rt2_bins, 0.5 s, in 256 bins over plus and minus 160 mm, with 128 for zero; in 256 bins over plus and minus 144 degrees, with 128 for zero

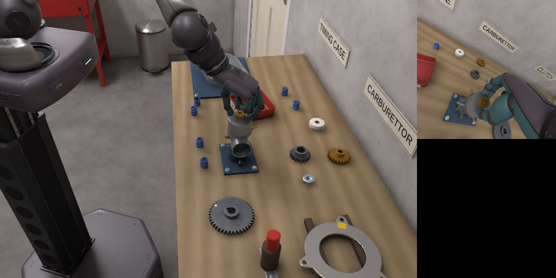R 557 93 156, -1 1 -100, 99 17 -1, 31, tips 15 24 124, 23 70 126, 6 70 125, -10 41 66, -22 39 60. Base. Camera 714 -616 687, -24 72 -65, 95 31 -2

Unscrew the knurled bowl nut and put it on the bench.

0 128 128 127 128 128 115 239 128 132 128 128 125 128 128 123 128 128 128 128 128 128 128 128 128 128
